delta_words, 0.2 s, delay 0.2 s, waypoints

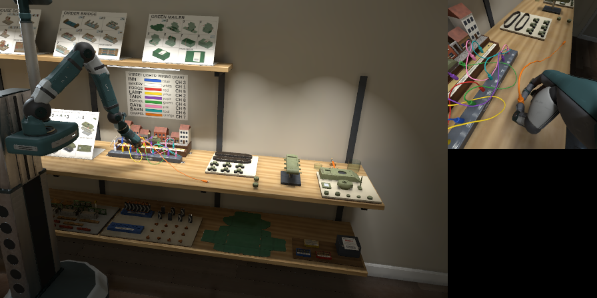R -501 692 1866, -24 81 54, 91 37 -16, 1, tips 18 35 106, 20 58 108, 7 46 62. Base. Camera 822, 1 35 94, 100 -4 0

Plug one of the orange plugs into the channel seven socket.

R right 23 up 12 away 24 tipaway 7 ccw 6 tipright 13 close 1t502518489i502484490m500500500 B500500500
